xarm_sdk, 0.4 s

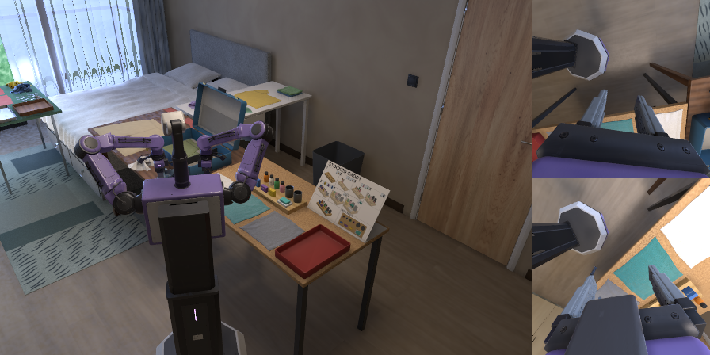R 398 -122 1081, 0 0 -100, 99 -12 0, 94. L 400 119 1103, 0 0 -100, 99 12 0, 49. Base. Camera -1504 -63 2207, 84 -16 -51, -19 -98 1
right.set_servo_cartesian([397.7, -121.5, 1081.5, -179.8, 0.1, 83.4])
right.set_gripper_position(850)
left.set_servo_cartesian([399.6, 119.2, 1103.0, -179.9, 0.0, 96.6])
left.set_gripper_position(447)
base.move(0.0, 0.0, 0.0)

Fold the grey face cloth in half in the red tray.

right.set_servo_cartesian([397.4, -121.9, 1081.4, -179.8, 0.1, 83.4])
left.set_servo_cartesian([399.2, 119.0, 1103.0, -179.9, 0.0, 96.6])
base.move(29.8, -3.5, -14.3)
